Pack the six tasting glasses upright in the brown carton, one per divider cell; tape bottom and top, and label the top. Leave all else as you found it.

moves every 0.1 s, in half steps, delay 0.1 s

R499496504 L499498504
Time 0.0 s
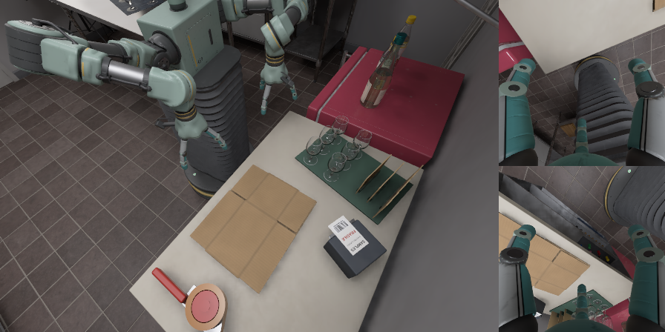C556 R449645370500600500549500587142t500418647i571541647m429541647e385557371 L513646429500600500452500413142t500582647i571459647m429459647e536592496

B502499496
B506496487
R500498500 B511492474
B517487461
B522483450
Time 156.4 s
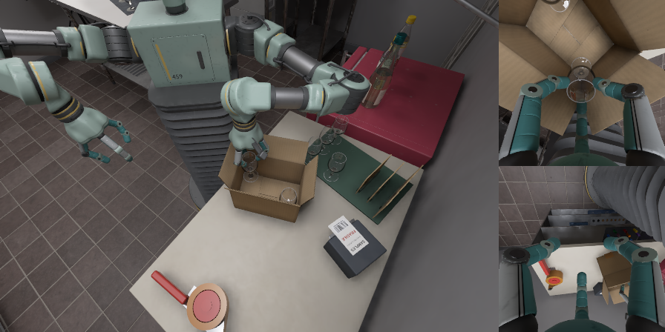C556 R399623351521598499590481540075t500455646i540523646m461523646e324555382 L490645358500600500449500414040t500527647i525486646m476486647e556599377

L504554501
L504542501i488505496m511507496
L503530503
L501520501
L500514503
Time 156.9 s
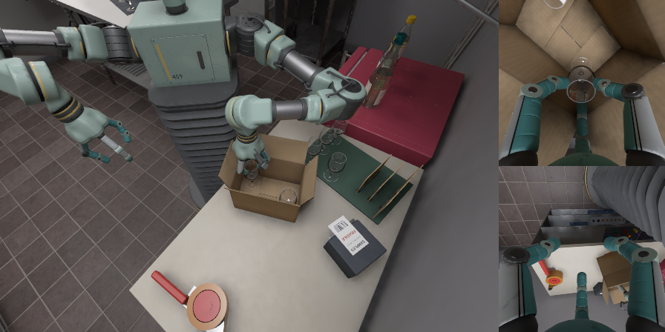C556 R399623351521598499590481540075t500455646i540523646m461523646e324555382 L491656358500600500449500414040t500527647i524485646m475486647e557606379

hold
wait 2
Lt500496499i495503498m506503498
L500494503t500499500i499500500m501500500
L500468503t500502500i501499500m499499500
L501438501t500503500i502499500m498499500
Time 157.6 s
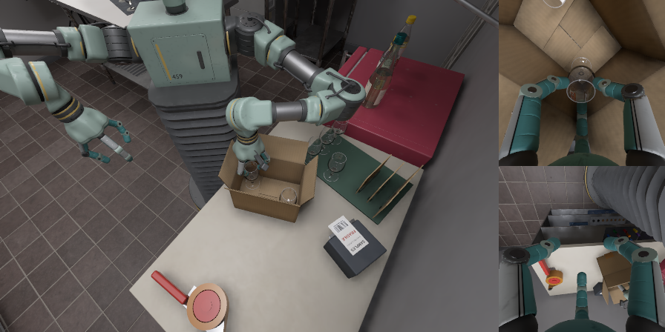C556 R399623351521598499590481540075t500455646i540523646m461523646e324555382 L491657358500600500449500414042t500527647i525484647m474485647e557607379

L507404495
L518386489t500502500i501500500
L537380483500492500500e516426509
L560386479499482499500
L592416478497462500500
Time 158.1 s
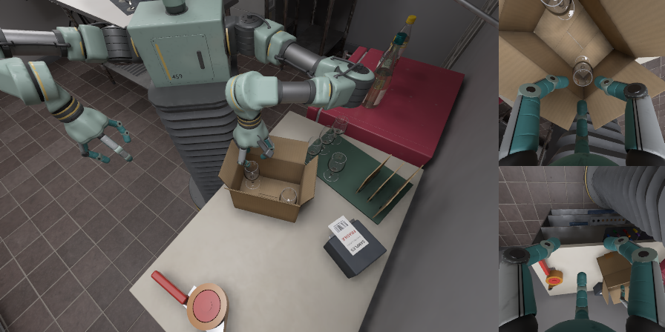C556 R399623351521598499590481540075t500455646i540523646m461523646e324555382 L495637355500600500451500413046t500531647i527484646m473485647e558595379

L622450481496444499500
L644478484494430500500
L654492485493424499500
L659498485493424499500
L662504485494428497500
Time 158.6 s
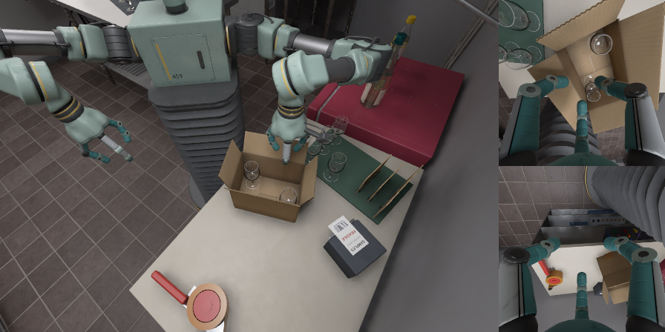C556 R399623351521598499590481540075t500455646i540523646m461523646e324555382 L521628350501600497491497400046t500531647i527484646m473485647e571589394

L663512483496438499500
L663520483496448499500
L665528485496456499500
L665532485497462497500
L665532485497466497500
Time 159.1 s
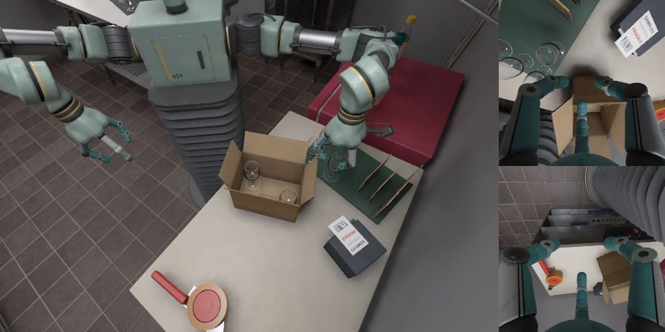C556 R399623351521598499590481540075t500455646i540523646m461523646e324555382 L556632346502600495532494406046t500531647i527484646m473485647e580591411

L663532483497468497500
L663532483497468497500
L663532483497468497500
L661532484497468497500
L654538485497470497500
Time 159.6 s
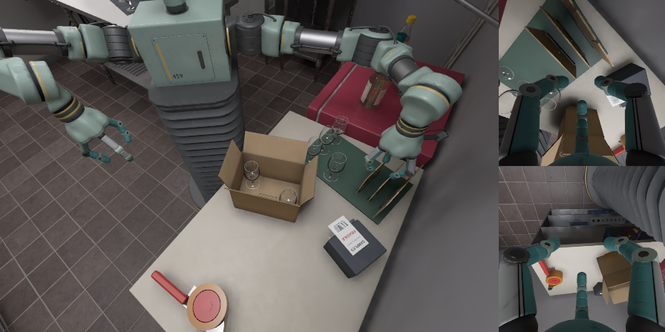C556 R399623351521598499590481540075t500455646i540523646m461523646e324555382 L591640342504600494554493416046t500531647i527484646m473485647e581593415

L618554488497476497500
L579566493497484497500
L537554495
hold
hold
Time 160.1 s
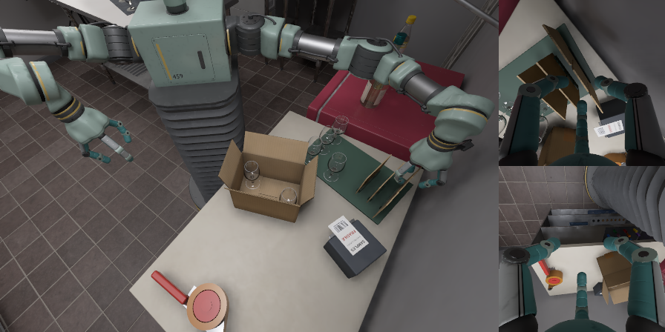C556 R400623351521598499590481540075t500455646i540523646m461523646e324555382 L611651340506600494565492424046t500531647i527484646m473485647e578596408

hold
hold
hold
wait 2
L494496500
hold
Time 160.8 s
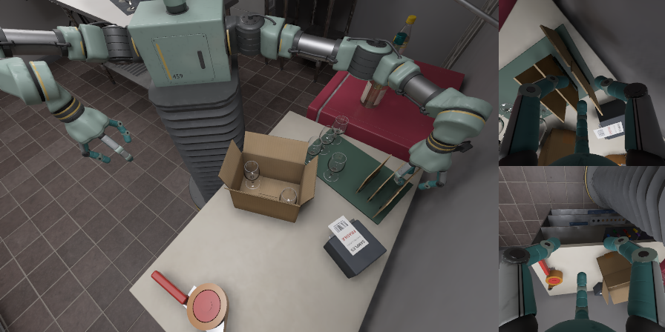C556 R399623351521598499590481540075t500455646i540523646m461523646e324555382 L611652339506600493565491425046t500531647i527484646m473485647e578597408

hold
hold
hold
L492502506t500495500i496503500m505503500
L490510508501500501500
L490516508t500495500i496503500m505503500
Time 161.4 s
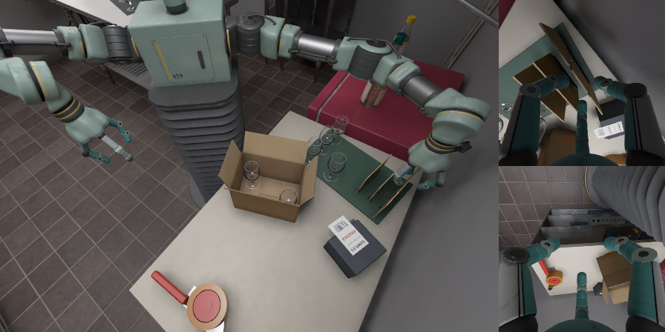C556 R399623351521598499590481540075t500455646i540523646m461523646e324555382 L610652339506600493565491425042t500528647i525485647m475486647e578597408

L495518506t500495500i496503500m505503500
L494520503i496502500
L497522503t500497499i496502499m505502498
L497524503t500499500i498501500m501500500
L497524503
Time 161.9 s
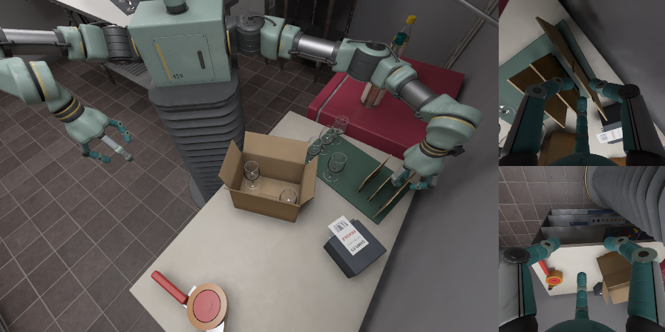C556 R399623351521598499590481540075t500455646i540523646m461523646e324555382 L610657340505600494565492424028t500522646i519489646m482489646e578599409

L497522503
L497518503
hold
hold
hold
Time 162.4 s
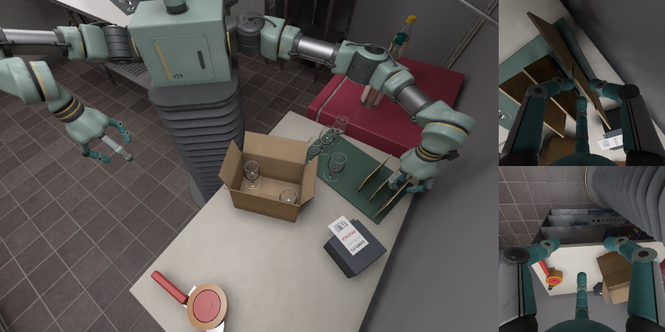C556 R399623351521598499590481540075t500455646i540523646m461523646e324555382 L610662340505600494565492424028t500522647i519489647m481489647e578601409

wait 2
L497496500t500496500i497502500m504503500
L499496499t500495500i496503500m505503500
L500496497t500495500m505503500
Lt500495500i496503500m505503500
Lt500495500i496502500m505503500
Lt500495500i495502500m505503500
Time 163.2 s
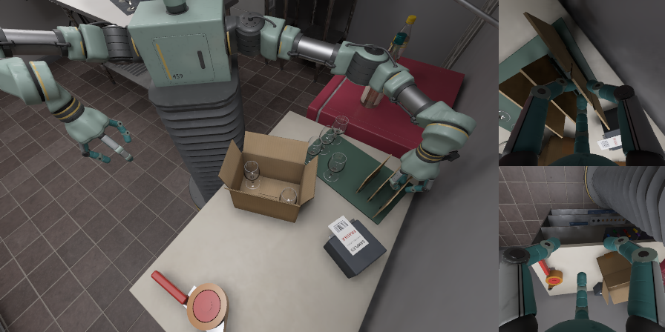C556 R399623351521598499590481540075t500455646i540523646m461523646e324555382 L610662340505600494565492424017t500516647i515492647m486492647e578601408

Lt500495500i495502500m506503499
L497490503t500495500i495503500m506503499
L496468502i495503500m501501500
L496440499t500500499i495503500
L488408489i494504499m499501499
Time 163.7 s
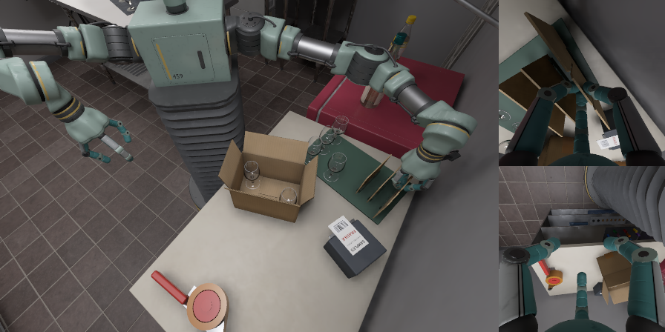C556 R399623351521598499590481540075t500455646i540523646m461523646e324555382 L610660339505600494565492424005t500511648i509494647m492494647e578601408

L480386477t500494497i495504496m507505496
L472376469t500487494i488508491m514508492
L464374465t500481490i483511486m520512486
L445382474500506500500t500482490i482512486m519512486
L420394487501512501500m518512487
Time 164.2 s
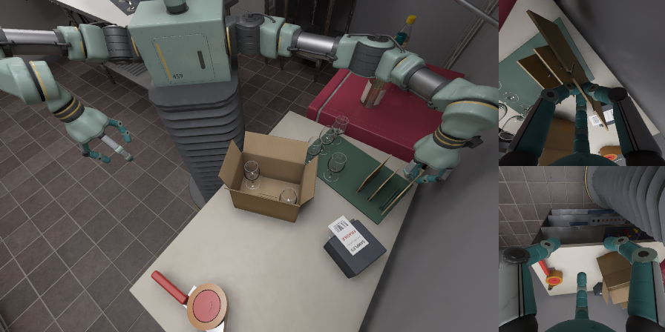C556 R399623351521598499590481540075t500455646i540523646m461523646e324555382 L606639335505600494565492424000t500510646i506496646m494495646e576591403

L395410502503520500500
L377424513503526500500
L369434519503528500500
L365438521503530503500
L365440521503530503500
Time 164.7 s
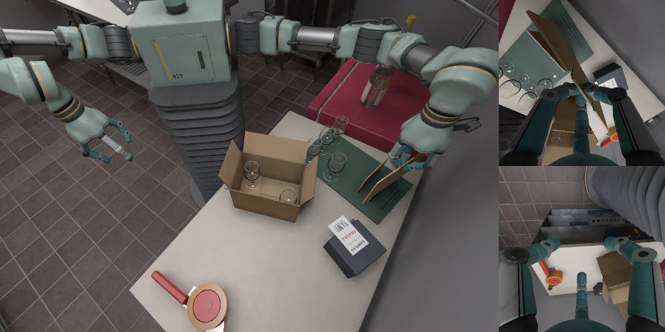C556 R399623351521598499590481540075t500455646i540523646m461523646e324555382 L586621334505600494554492416000t500509646i505496646m494495646e576583405

L364440519503530503500e490460493
L362444521503530503500e485458484
L359452521503528503500
L358466523503526503500
L357480521503524503500
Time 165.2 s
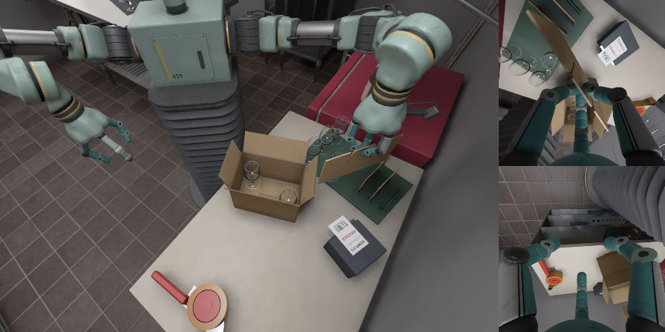C556 R399623351521598499590481540075t500455646i540523646m461523646e324555382 L558609338503600495535494406000t500509646i505496646m494495646e575575404

L355490523503524503500
L354496521501522501500
L355496523501522501500
L355498523501522501500i483511487m519512486
L364510522503520503500
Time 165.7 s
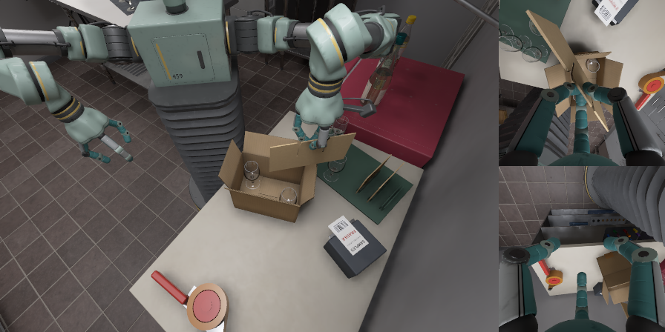C556 R399623351521598499590481540075t500455646i540523646m461523646e324555382 L528607342501600496519496402000t500509646i505496646m494495646e569574395

L378526519501518501500
L417554514501512501500
L457576509t500483490i482511486
L486592506
L499592504e508574497
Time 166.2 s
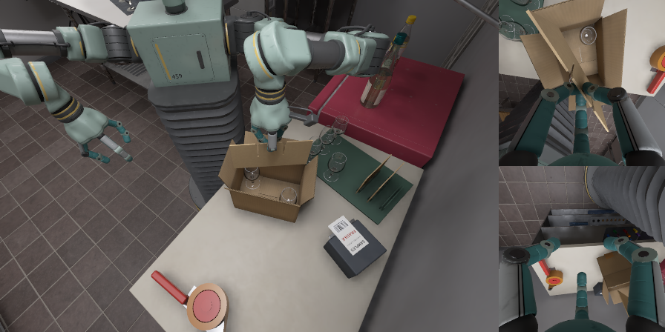C556 R399623351521598499590481540075t500455646i540523646m461523646e324555382 L505615345501600497507497400000t500509646i505496646m495495646e561579383

L502566504
L500534503
hold
hold
hold
